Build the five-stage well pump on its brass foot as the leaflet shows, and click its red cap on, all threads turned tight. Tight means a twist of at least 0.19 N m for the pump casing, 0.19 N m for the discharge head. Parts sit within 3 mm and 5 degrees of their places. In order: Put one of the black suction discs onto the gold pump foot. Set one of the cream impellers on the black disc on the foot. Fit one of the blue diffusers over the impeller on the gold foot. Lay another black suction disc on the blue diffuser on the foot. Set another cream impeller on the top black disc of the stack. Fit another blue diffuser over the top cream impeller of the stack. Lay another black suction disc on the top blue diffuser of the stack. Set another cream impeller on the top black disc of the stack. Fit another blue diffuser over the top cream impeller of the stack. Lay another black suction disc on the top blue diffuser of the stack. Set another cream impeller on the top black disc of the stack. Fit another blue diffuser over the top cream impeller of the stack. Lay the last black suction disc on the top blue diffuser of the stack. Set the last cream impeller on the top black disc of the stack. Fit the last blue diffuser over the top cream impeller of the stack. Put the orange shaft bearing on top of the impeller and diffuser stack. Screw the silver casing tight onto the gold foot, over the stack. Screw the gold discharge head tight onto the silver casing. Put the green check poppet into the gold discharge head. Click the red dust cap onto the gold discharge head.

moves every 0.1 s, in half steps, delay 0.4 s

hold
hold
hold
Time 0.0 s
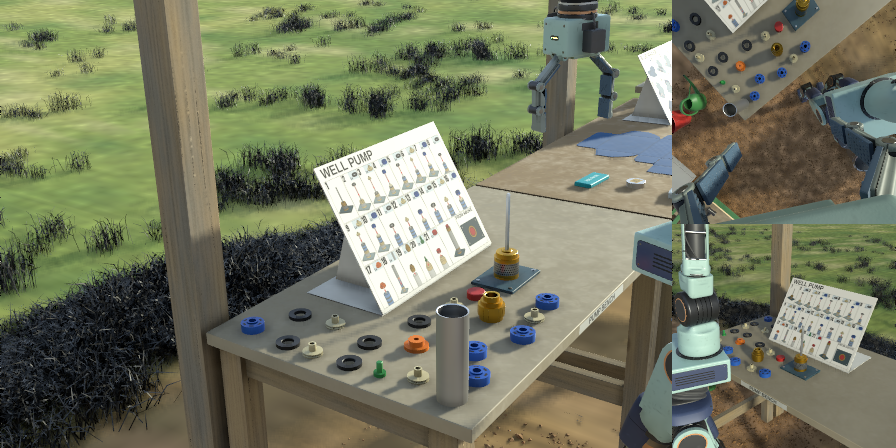C521 R603591604501600500588499547138e684525634

Re497500510
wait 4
B500501500
B499504500
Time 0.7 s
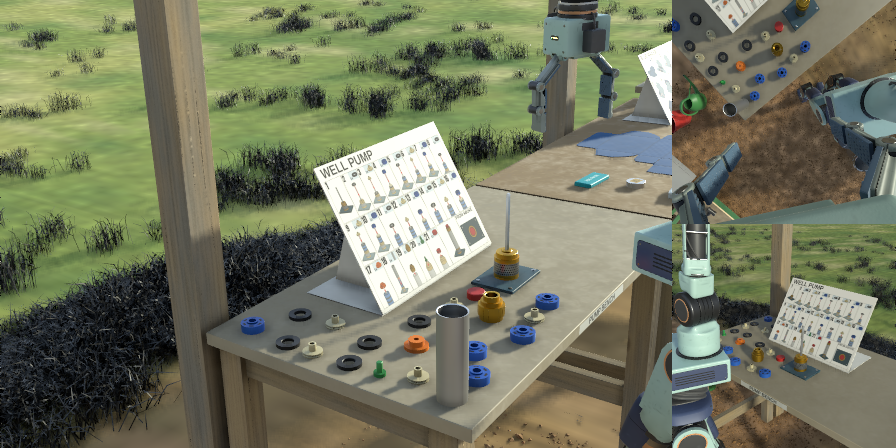C521 R603591604501600500588499547138e684525635

B498509500
B496515500
B495520500
B494524500
B494529500
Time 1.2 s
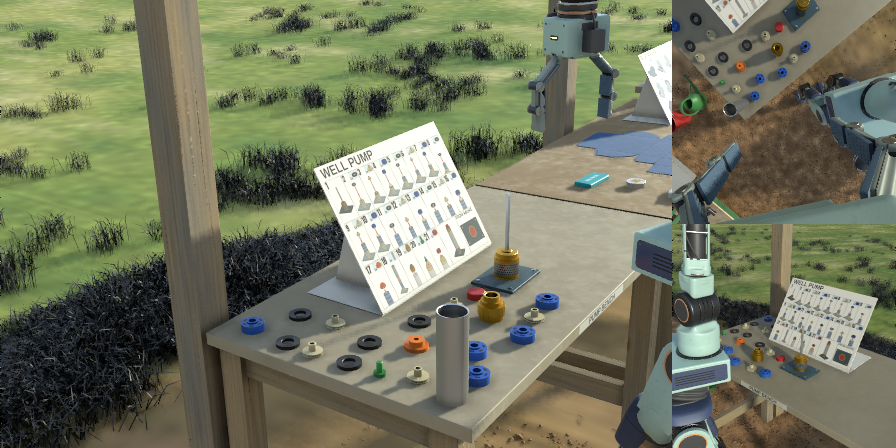C521 R603591604501600500588499547138e683525634

B493532500
B492534500
B491535500
B492536500
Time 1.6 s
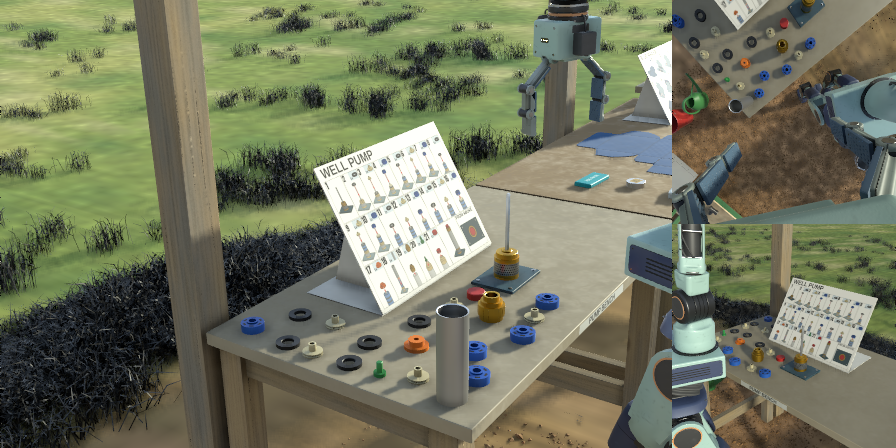C521 R597591598501600500588499547138e677525629

B492536500
B492534500
B492532500
B493530500
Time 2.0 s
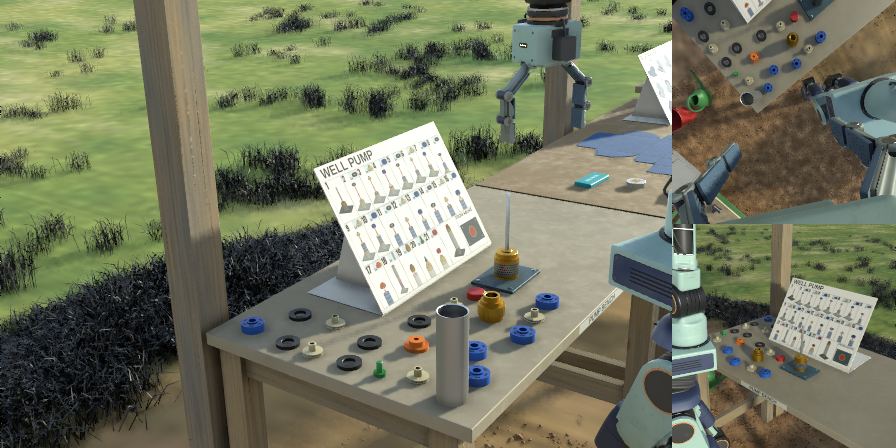C521 R585591587501600500588499547138e666525618

B494527500
B495522500
B496517500
B497513500
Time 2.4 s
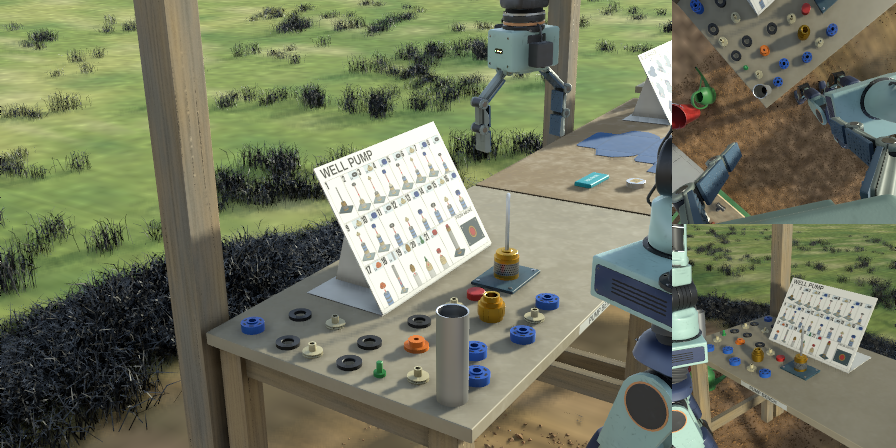C521 R574591577501600500588499547138e655525608

B498508500
hold
hold
hold
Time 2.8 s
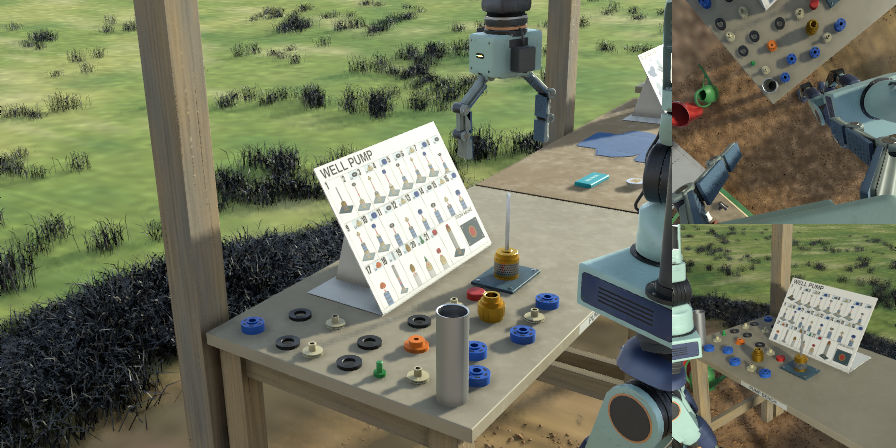C521 R566591570501600500588499547138e647525601

hold
hold
hold
R493510527
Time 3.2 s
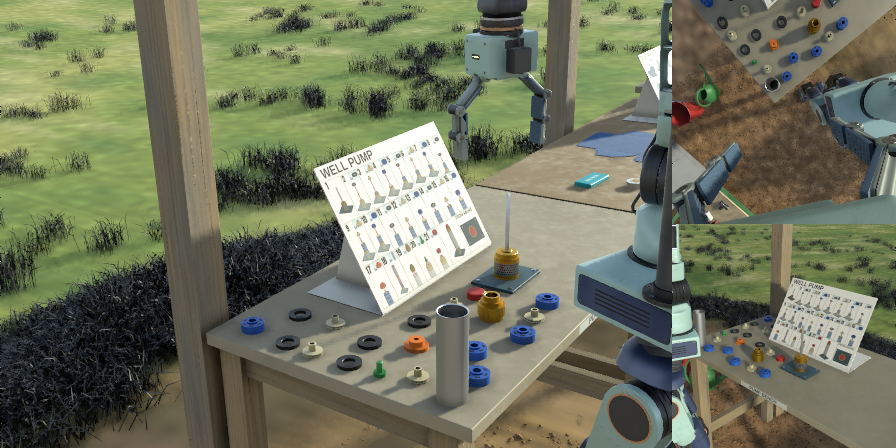C521 R565591569501600500588499547138e646525599

R485522559502498500500
R480534582504498502500
R480544588506496505500
R480552590507494505500
